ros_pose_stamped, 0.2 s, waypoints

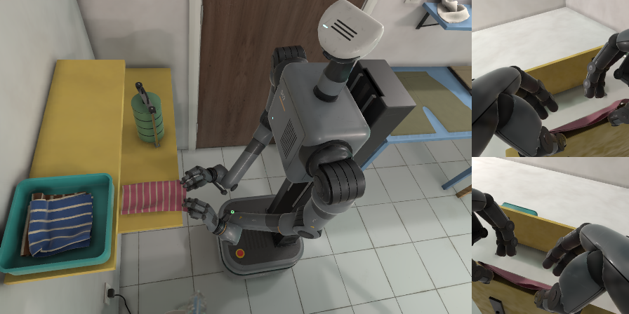R 417 -40 1, 89 46 0, 0 0 100, 31, tips 17 23 124, 26 71 125, 6 71 125, -13 40 67. L 418 43 2, 90 -44 0, 0 0 -100, 31, tips 17 -23 123, 26 -70 125, 6 -70 124, -13 -40 66. Base. Camera 456 503 1026, -21 -53 -82, -97 18 14
right_pose: {position: {x: 0.4166, y: -0.0398, z: 0.0012}, orientation: {x: 0.367, y: 0.604, z: 0.604, w: 0.368}}
right_gripper: {position: 0.0311}
right_thumb: {thumb_x: 0.0169, thumb_y: 0.0232, thumb_z: 0.1236}
right_index: {index_x: 0.0257, index_y: 0.0708, index_z: 0.1251}
right_middle: {middle_x: 0.0056, middle_y: 0.0707, middle_z: 0.1246}
right_ring: {ring_x: -0.0131, ring_y: 0.0404, ring_z: 0.0669}
left_pose: {position: {x: 0.4175, y: 0.0429, z: 0.0017}, orientation: {x: -0.377, y: 0.600, z: -0.599, w: 0.374}}
left_gripper: {position: 0.0307}
left_thumb: {thumb_x: 0.0166, thumb_y: -0.0230, thumb_z: 0.1234}
left_index: {index_x: 0.0256, index_y: -0.0703, index_z: 0.1247}
left_middle: {middle_x: 0.0056, middle_y: -0.0702, middle_z: 0.1243}
left_ring: {ring_x: -0.0131, ring_y: -0.0403, ring_z: 0.0663}
base: {forward: 0.0000, left: 0.0000, turn_left: 0.000}

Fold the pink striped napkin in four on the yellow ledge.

right_pose: {position: {x: 0.4167, y: -0.0398, z: 0.0020}, orientation: {x: 0.367, y: 0.604, z: 0.604, w: 0.368}}
right_gripper: {position: 0.0239}
right_thumb: {thumb_x: 0.0169, thumb_y: 0.0272, thumb_z: 0.1236}
right_index: {index_x: 0.0252, index_y: 0.0648, index_z: 0.1251}
right_middle: {middle_x: 0.0056, middle_y: 0.0667, middle_z: 0.1246}
right_ring: {ring_x: -0.0131, ring_y: 0.0404, ring_z: 0.0661}
left_pose: {position: {x: 0.4176, y: 0.0429, z: 0.0026}, orientation: {x: -0.377, y: 0.600, z: -0.599, w: 0.374}}
left_gripper: {position: 0.0247}
left_thumb: {thumb_x: 0.0166, thumb_y: -0.0271, thumb_z: 0.1234}
left_index: {index_x: 0.0257, index_y: -0.0663, index_z: 0.1247}
left_middle: {middle_x: 0.0056, middle_y: -0.0667, middle_z: 0.1243}
left_ring: {ring_x: -0.0131, ring_y: -0.0401, ring_z: 0.0663}
